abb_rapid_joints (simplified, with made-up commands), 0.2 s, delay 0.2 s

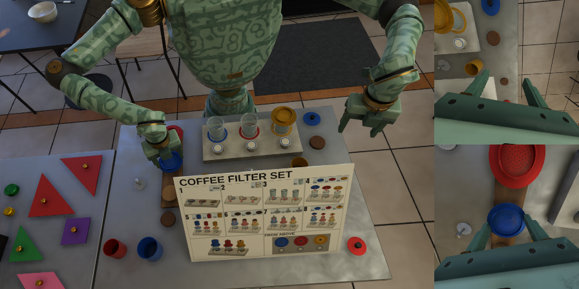R joints 76 63 -91 115 102 -92 70, 400 -301 55, 0 0 -100, -18 98 0, 72. L joints 89 39 -76 83 126 -123 58, 543 240 197, -1 0 -100, 47 88 -1, 72. Torso joints 370. Base. Camera 867 -176 838, -52 5 -85, 24 97 -9
T_ROB_R: MoveAbsJ [76.1,63.5,-90.9,115.0,101.6,-92.3,70.3], v10, fine, tool0;
T_ROB_R: g_MoveTo 72.1;
T_ROB_L: MoveAbsJ [88.6,38.5,-76.2,82.6,126.2,-122.6,57.6], v10, fine, tool0;
T_ROB_L: g_MoveTo 71.9;
Set_torso [369.7];
Set_base [0.0,0.0,0.0];

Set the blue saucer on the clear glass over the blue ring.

T_ROB_R: MoveAbsJ [77.0,63.7,-90.8,115.5,102.8,-93.4,70.9], v20, fine, tool0;
T_ROB_R: g_MoveTo 57.2;
